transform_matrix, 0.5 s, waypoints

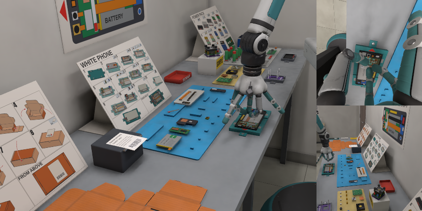R 407 250 60, 3 1 -100, 47 -88 0, 12, tips 0 -14 133, 112 -37 129, 8 11 132, -8 12 133, -109 -35 133. Base. Camera 519 1361 576, 16 -90 -39, -99 -15 -6
matrix: 0.881 0.472 0.027 0.407 0.471 -0.882 0.011 0.250 0.029 0.003 -1.000 0.060; gripper: 0.012; thumb: 0.000 -0.014 0.133; index: 0.112 -0.037 0.129; middle: 0.008 0.011 0.132; ring: -0.008 0.012 0.133; little: -0.109 -0.035 0.133
base: 0.000 0.000 0.000

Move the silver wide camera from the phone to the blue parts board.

matrix: 0.881 0.473 0.026 0.407 0.473 -0.881 0.011 0.251 0.028 0.003 -1.000 0.015; gripper: 0.013; thumb: 0.000 -0.015 0.133; index: 0.113 -0.037 0.129; middle: 0.009 0.011 0.133; little: -0.113 -0.036 0.129
